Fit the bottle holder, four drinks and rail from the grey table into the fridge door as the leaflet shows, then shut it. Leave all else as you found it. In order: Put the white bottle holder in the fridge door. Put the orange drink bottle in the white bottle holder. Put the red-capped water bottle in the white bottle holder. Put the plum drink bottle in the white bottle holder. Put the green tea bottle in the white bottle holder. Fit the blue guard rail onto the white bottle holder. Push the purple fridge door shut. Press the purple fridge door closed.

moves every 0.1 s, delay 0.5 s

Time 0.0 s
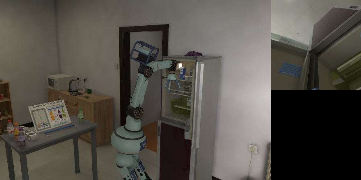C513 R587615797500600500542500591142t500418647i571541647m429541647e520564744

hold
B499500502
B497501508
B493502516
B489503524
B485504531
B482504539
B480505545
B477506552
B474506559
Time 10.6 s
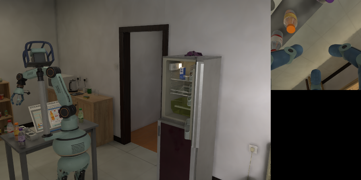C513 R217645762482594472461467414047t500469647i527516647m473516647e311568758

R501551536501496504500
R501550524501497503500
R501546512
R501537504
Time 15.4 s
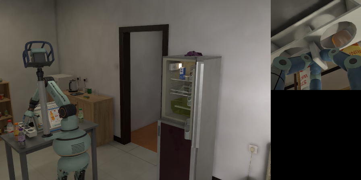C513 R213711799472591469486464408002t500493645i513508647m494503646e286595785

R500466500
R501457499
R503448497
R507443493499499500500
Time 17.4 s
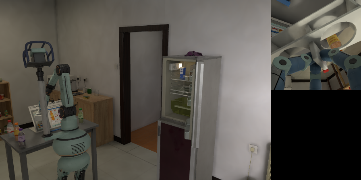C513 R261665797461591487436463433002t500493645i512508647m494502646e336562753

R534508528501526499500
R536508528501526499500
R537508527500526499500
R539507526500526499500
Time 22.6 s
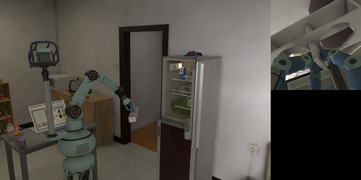C513 R493677818557582499572451549002t500493645i512508647m494502646e394579779

B465463479
B465463479
B466464480
B467465480
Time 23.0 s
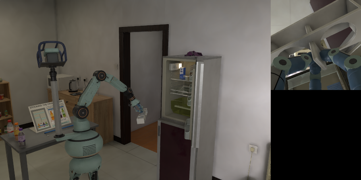C513 R516677806557582496575451545002t500493645i512508647m494502646e414579773

B469466481
B471469482
B473471484
B476475486
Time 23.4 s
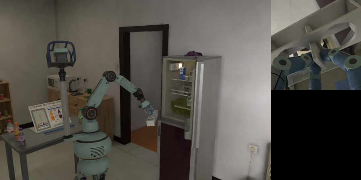C513 R542677791556582492577451540002t500493645i512508647m494502646e437579765

B479478487
B483482489
B487485492
B491490495
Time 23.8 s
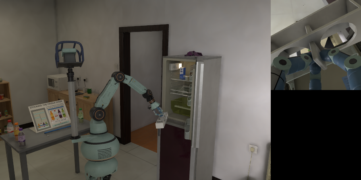C513 R563677776556582489580451535002t500493645i512508647m494502646e458579756

B495494497
hold
hold
R506496496
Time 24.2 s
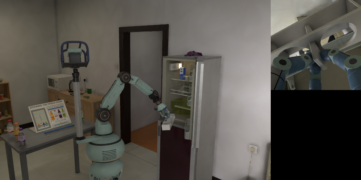C513 R577677766555582487581451532002t500493645i512508647m494502646e472579749

R514492489500499501500
R522490483501498501500
R527488480501498501500
R529487479500498501500
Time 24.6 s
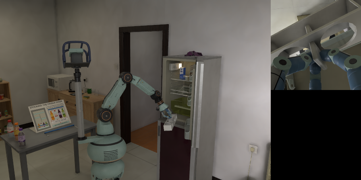C513 R580677764555582486581451532002t500493645i512508647m494502646e476579747

R531487480
R530491484500499500500
R528494487
R528497489
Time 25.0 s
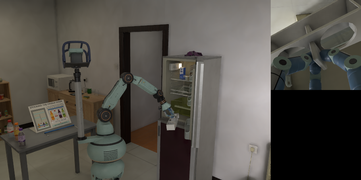C513 R585674760555583488581451533002t500493645i512508647m494502646e479580745

R528499490500500500500
R529500491
R528500492
R523501494
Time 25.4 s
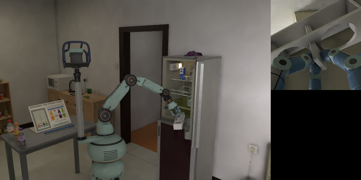C513 R599670752554584489581453535002t500493645i512508647m494502646e487584741

R518501495
R513500496500500500500
R510500497
R509501498
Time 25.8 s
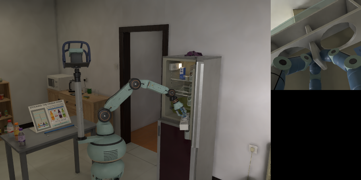C513 R613669747553584489581453535002t500493645i512508647m494502646e496591739

R508501498
hold
hold
R500499500501499500500
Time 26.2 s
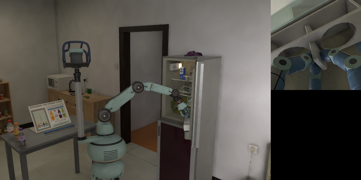C513 R619670745553584489582454535002t500493645i512508647m494502646e503599737

hold
R500499500500500500500
hold
hold
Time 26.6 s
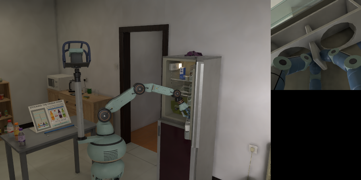C513 R623670745553584489582454535002t500493645i512508647m494502646e505602737

R500500500
R501502499
R502504499500500501500
R502505499
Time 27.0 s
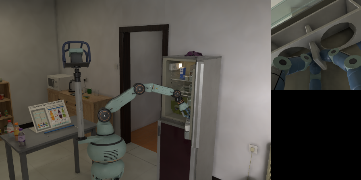C513 R623670745552585490581454535002t500493645i512508647m494502646e505602737

R501505499501500501500
R501504499501500501500
R501505499500500502500
R501505499
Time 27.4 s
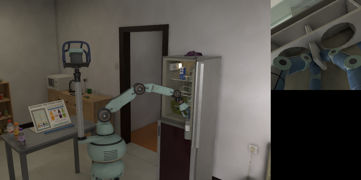C513 R623671745552585490582454535002t500493645i512508647m494502646e506602737

R501505500500500501500
R501505500501500501500
R501505500501500501500
R501505500500501501500
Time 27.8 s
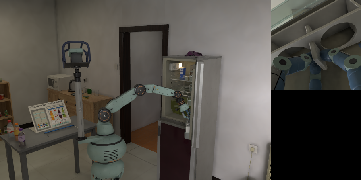C513 R624673744551586490582455535002t500493645i512508647m494502646e507604736

R500505500500500502500
R501505500
R501505499501500501500
R501505499
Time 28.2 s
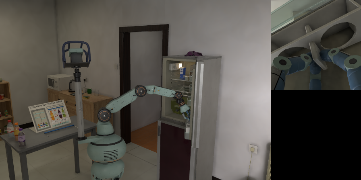C513 R624675744549587491583457534002t500493645i512508647m494502646e509607736

R501505500500500501500
R501505500500500502500
R501506500
R501505499501500501500
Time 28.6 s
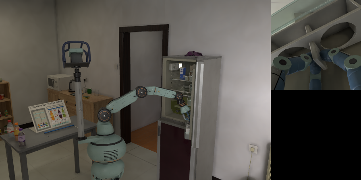C513 R624678744547588491584458534002t500493645i512508647m494502646e510609736

R500504500501500501500
R500505500
R501506500500500501500
R501506499500500502500
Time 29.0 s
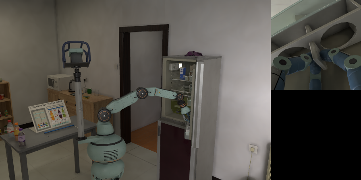C513 R625680744545589491585460534002t500493645i512508647m494502646e512612735

R501505499
R501505500500500501500
R500505500
R500505500
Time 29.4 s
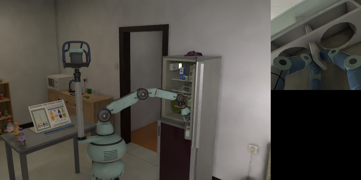C513 R625682744544590492586461534002t500493645i512508647m494502646e513613735

R500504500
R500505500
R500505500
R500500500
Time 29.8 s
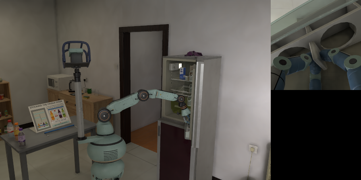C513 R625686744542591492587463534002t500493645i512508647m494502646e514616735

hold
hold
hold
hold
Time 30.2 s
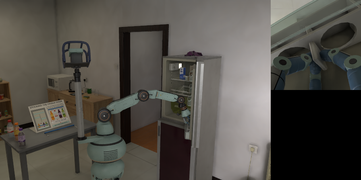C513 R625687744542590492587463534002t500494645i512508647m494502646e514617735

hold
R501500499t500514492i479488487m519490486
Rt500505497i493496496m507496496
Rt500499500i501501500m499501500
Rt500497500i502502500m497502500
Rt500495500i504502500m496502500
Rt500488500i509505499m489507500
Rt500488500i509505499m489507500
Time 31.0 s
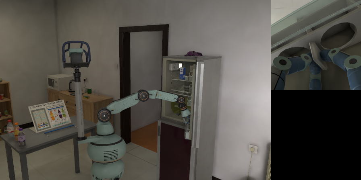C513 R626687744542591492587463534002t500494645i512508647m494502646e514617735

Rt500491501i504501500
Ri499499501
hold
R499499500i497498500m500501501
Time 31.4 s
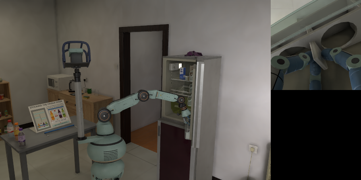C513 R626687743542591492587463534009t500490646i515510647m491504646e515617735

R497494501
R494488502
R489483503
R483480504
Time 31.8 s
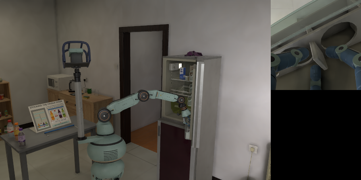C513 R626687743542591492587463534030t500479646i522513647m481510646e515617735

R476478506
R470478508
R467482509
R466486509
